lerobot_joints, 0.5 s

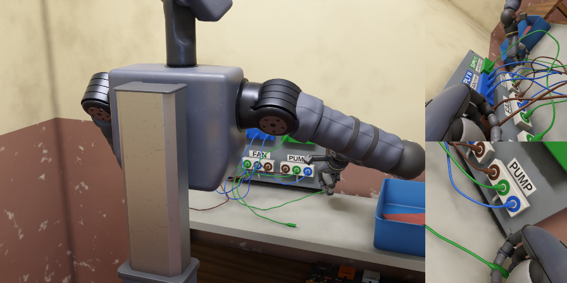R joints 36 62 -56 103 50 -42 14, 535 -295 54, 7 -6 -100, 88 47 4, 0, tips 18 36 105, 19 56 107, 6 45 62, -10 43 56, -22 42 51. L joints 45 17 -15 76 -101 87 107, 616 110 207, 24 -35 -91, 5 94 -34, 0, tips 18 -39 106, 19 -53 108, 6 -44 64, -10 -42 57, -22 -41 52. Torso joints 761. Base. Camera -971 -456 673, 90 34 -28, 35 -94 -2
{"right_j1.pos": 35.9, "right_j2.pos": 61.9, "right_j3.pos": -56.5, "right_j4.pos": 102.7, "right_j5.pos": 50.1, "right_j6.pos": -41.8, "right_j7.pos": 13.7, "right_grip.pos": 0, "right_thumb_x.pos": 17.6, "right_thumb_y.pos": 36.3, "right_thumb_z.pos": 104.8, "right_index_x.pos": 18.9, "right_index_y.pos": 55.8, "right_index_z.pos": 107.3, "right_middle_x.pos": 6.4, "right_middle_y.pos": 45.2, "right_middle_z.pos": 62.4, "right_ring_x.pos": -9.8, "right_ring_y.pos": 43.2, "right_ring_z.pos": 55.9, "right_little_x.pos": -21.9, "right_little_y.pos": 41.9, "right_little_z.pos": 50.6, "left_j1.pos": 45.0, "left_j2.pos": 17.5, "left_j3.pos": -14.9, "left_j4.pos": 75.5, "left_j5.pos": -101.3, "left_j6.pos": 87.4, "left_j7.pos": 106.6, "left_grip.pos": 0, "left_thumb_x.pos": 18.4, "left_thumb_y.pos": -38.6, "left_thumb_z.pos": 105.8, "left_index_x.pos": 18.8, "left_index_y.pos": -52.8, "left_index_z.pos": 108.5, "left_middle_x.pos": 6.1, "left_middle_y.pos": -44.3, "left_middle_z.pos": 64.3, "left_ring_x.pos": -10.2, "left_ring_y.pos": -42.3, "left_ring_z.pos": 57.0, "left_little_x.pos": -22.2, "left_little_y.pos": -41.3, "left_little_z.pos": 51.8, "t1.pos": 761.1, "forward.pos": 0.0, "left.pos": 0.0, "turn_left.pos": 0.0}

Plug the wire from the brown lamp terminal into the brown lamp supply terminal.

{"right_j1.pos": 40.7, "right_j2.pos": 67.9, "right_j3.pos": -55.9, "right_j4.pos": 107.3, "right_j5.pos": 70.6, "right_j6.pos": -39.2, "right_j7.pos": -6.7, "right_grip.pos": 1, "right_thumb_x.pos": 20.7, "right_thumb_y.pos": 55.4, "right_thumb_z.pos": 94.8, "right_index_x.pos": 23.7, "right_index_y.pos": 34.9, "right_index_z.pos": 89.4, "right_middle_x.pos": 6.5, "right_middle_y.pos": 44.8, "right_middle_z.pos": 62.6, "right_ring_x.pos": -10.1, "right_ring_y.pos": 42.6, "right_ring_z.pos": 55.7, "right_little_x.pos": -21.4, "right_little_y.pos": 41.5, "right_little_z.pos": 50.9, "left_j1.pos": 43.0, "left_j2.pos": 20.7, "left_j3.pos": -13.4, "left_j4.pos": 84.5, "left_j5.pos": -102.0, "left_j6.pos": 88.1, "left_j7.pos": 115.8, "left_grip.pos": 10, "left_thumb_x.pos": 17.7, "left_thumb_y.pos": -29.5, "left_thumb_z.pos": 106.9, "left_index_x.pos": 18.0, "left_index_y.pos": -63.6, "left_index_z.pos": 107.5, "left_middle_x.pos": 6.1, "left_middle_y.pos": -43.3, "left_middle_z.pos": 74.8, "left_ring_x.pos": -10.2, "left_ring_y.pos": -40.9, "left_ring_z.pos": 63.2, "left_little_x.pos": -21.6, "left_little_y.pos": -39.3, "left_little_z.pos": 57.8, "t1.pos": 761.0, "forward.pos": -0.1, "left.pos": 0.0, "turn_left.pos": 0.0}
